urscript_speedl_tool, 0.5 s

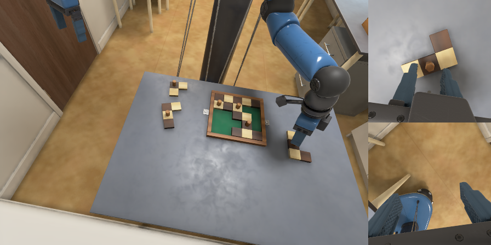R -364 410 601, -11 99 -9, -81 -4 59, 94. L 416 525 275, 20 96 -18, -66 0 -75, 40. Base. Camera 580, 5 86 51, 100 -6 0

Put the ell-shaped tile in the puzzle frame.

speedl(in_tool([0.000, 0.000, 0.000, 0.00, 0.00, 0.00]), a=5) # right
rq_move(0) # right
speedl(in_tool([0.001, 0.000, 0.015, 0.00, 0.00, 0.00]), a=5) # left
rq_move(148) # left
set_base([0.000, 0.000, 0.000])
